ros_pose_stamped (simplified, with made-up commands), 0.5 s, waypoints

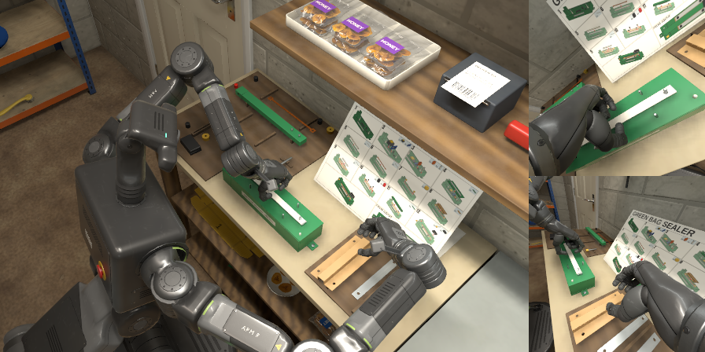R 522 -303 950, -28 44 -86, 64 75 17, 35, tips 15 22 124, 21 72 125, 4 72 125, -12 73 122, -28 74 109. L 442 -21 878, -3 -6 -100, -98 -17 4, 15, tips 17 -26 107, 17 -68 108, 7 -43 74, -10 -40 66, -21 -39 59. Base. Camera -15 -746 2000, 32 55 -77, 86 -51 0
right_pose: {position: {x: 0.5221, y: -0.3027, z: 0.9500}, orientation: {x: -0.312, y: -0.911, z: -0.167, w: 0.211}}
right_gripper: {position: 0.0348}
right_thumb: {thumb_x: 0.0149, thumb_y: 0.0219, thumb_z: 0.1240}
right_index: {index_x: 0.0210, index_y: 0.0717, index_z: 0.1251}
right_middle: {middle_x: 0.0041, middle_y: 0.0717, middle_z: 0.1253}
right_ring: {ring_x: -0.0124, ring_y: 0.0728, ring_z: 0.1217}
right_little: {little_x: -0.0275, little_y: 0.0742, little_z: 0.1094}
left_pose: {position: {x: 0.4419, y: -0.0211, z: 0.8781}, orientation: {x: 0.766, y: -0.642, z: 0.007, w: 0.033}}
left_gripper: {position: 0.0151}
left_thumb: {thumb_x: 0.0174, thumb_y: -0.0256, thumb_z: 0.1069}
left_index: {index_x: 0.0174, index_y: -0.0679, index_z: 0.1080}
left_middle: {middle_x: 0.0066, middle_y: -0.0435, middle_z: 0.0741}
left_ring: {ring_x: -0.0099, ring_y: -0.0404, ring_z: 0.0658}
left_little: {little_x: -0.0212, little_y: -0.0394, little_z: 0.0592}
base: {forward: 0.0000, left: 0.0000, turn_left: 0.000}

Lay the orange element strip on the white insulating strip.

right_pose: {position: {x: 0.5222, y: -0.3028, z: 0.9498}, orientation: {x: -0.312, y: -0.911, z: -0.166, w: 0.212}}
right_gripper: {position: 0.0350}
right_thumb: {thumb_x: 0.0150, thumb_y: 0.0216, thumb_z: 0.1240}
right_index: {index_x: 0.0210, index_y: 0.0719, index_z: 0.1252}
right_middle: {middle_x: 0.0041, middle_y: 0.0719, middle_z: 0.1253}
right_ring: {ring_x: -0.0125, ring_y: 0.0727, ring_z: 0.1218}
left_pose: {position: {x: 0.4697, y: 0.0117, z: 0.8769}, orientation: {x: 0.766, y: -0.642, z: 0.007, w: 0.033}}
left_gripper: {position: 0.0107}
left_thumb: {thumb_x: 0.0174, thumb_y: -0.0286, thumb_z: 0.1059}
left_index: {index_x: 0.0174, index_y: -0.0652, index_z: 0.1080}
left_middle: {middle_x: 0.0056, middle_y: -0.0435, middle_z: 0.0745}
left_ring: {ring_x: -0.0099, ring_y: -0.0410, ring_z: 0.0661}
left_little: {little_x: -0.0209, little_y: -0.0390, little_z: 0.0595}
